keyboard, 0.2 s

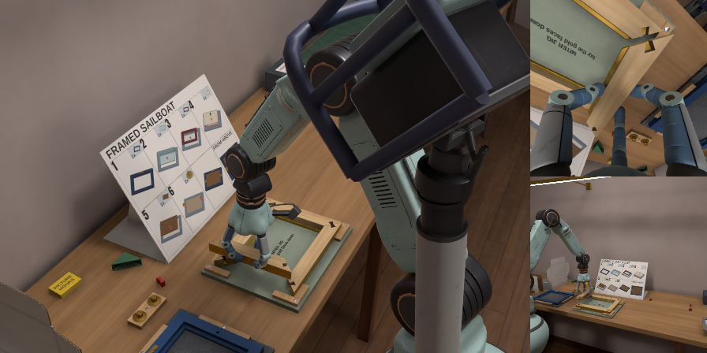R -32 934 998, -1 100 0, -45 0 -90, 38, tips 0 -30 147, 21 14 145, -20 14 145. Base. Camera 1021, 0 59 81, 100 0 0

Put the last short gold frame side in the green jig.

> d2 f7 w1 x15
